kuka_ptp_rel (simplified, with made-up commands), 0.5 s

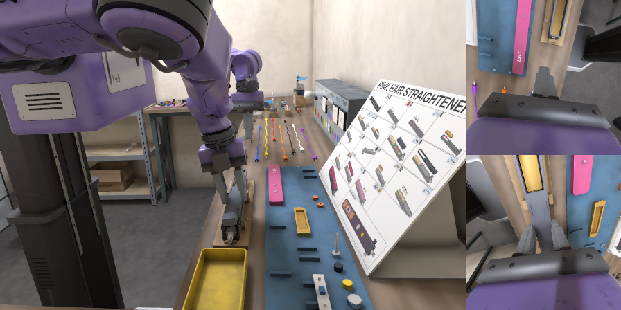R joints 93 30 61 126 42 81 -9, 354 -65 53, 17 0 -99, 99 -2 17, 33. L joints 94 75 71 130 73 72 -60, 380 195 121, 0 -34 -94, -100 2 0, 0. Torso joints 784. Base. Camera 423 -661 348, -10 94 -32, 99 9 -7

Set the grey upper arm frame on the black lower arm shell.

R: PTP_REL {A1 -1.55, A2 0.11, A3 1.83, A4 -5.40, A5 9.91, A6 -0.92, A7 -8.18}
R: GRIP(0.0)
L: GRIP(0.1)
